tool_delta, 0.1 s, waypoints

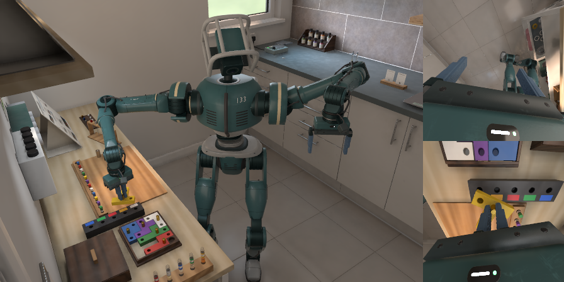R -414 905 1107, -1 100 1, -70 0 -71, 11. L 382 658 1020, 0 100 0, -99 0 14, 110. Base. Camera 1013, -2 51 86, 100 4 0

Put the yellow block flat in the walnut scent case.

R579532499500500547489 L500500500500500500500 B500500500
